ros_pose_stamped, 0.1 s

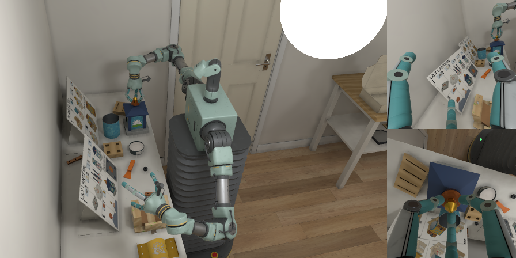R 321 -457 228, -1 2 -100, 26 97 2, 34, tips 0 -25 146, 22 12 146, -22 13 147. L 421 342 368, 49 -87 -7, -84 -50 22, 142, tips 0 82 147, 71 -41 147, -71 -41 147. Base. Camera 534 1266 1491, -25 -72 -65, -96 26 9
right_pose: {position: {x: 0.3213, y: -0.4574, z: 0.2275}, orientation: {x: -0.131, y: -0.991, z: -0.010, w: 0.005}}
right_gripper: {position: 0.0340}
right_thumb: {thumb_x: 0.0000, thumb_y: -0.0248, thumb_z: 0.1462}
right_index: {index_x: 0.0215, index_y: 0.0122, index_z: 0.1461}
right_middle: {middle_x: -0.0220, middle_y: 0.0127, middle_z: 0.1466}
left_pose: {position: {x: 0.4211, y: 0.3420, z: 0.3683}, orientation: {x: 0.669, y: -0.295, z: 0.547, w: 0.407}}
left_gripper: {position: 0.1421}
left_thumb: {thumb_x: 0.0000, thumb_y: 0.0820, thumb_z: 0.1466}
left_index: {index_x: 0.0711, index_y: -0.0410, index_z: 0.1465}
left_middle: {middle_x: -0.0711, middle_y: -0.0410, middle_z: 0.1465}
base: {forward: 0.0000, left: 0.0000, turn_left: 0.000}

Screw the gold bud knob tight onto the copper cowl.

right_pose: {position: {x: 0.3212, y: -0.4572, z: 0.2275}, orientation: {x: 0.208, y: -0.978, z: -0.008, w: 0.009}}
right_gripper: {position: 0.0337}
right_thumb: {thumb_x: 0.0000, thumb_y: -0.0242, thumb_z: 0.1461}
right_index: {index_x: 0.0216, index_y: 0.0123, index_z: 0.1461}
right_middle: {middle_x: -0.0212, middle_y: 0.0119, middle_z: 0.1465}
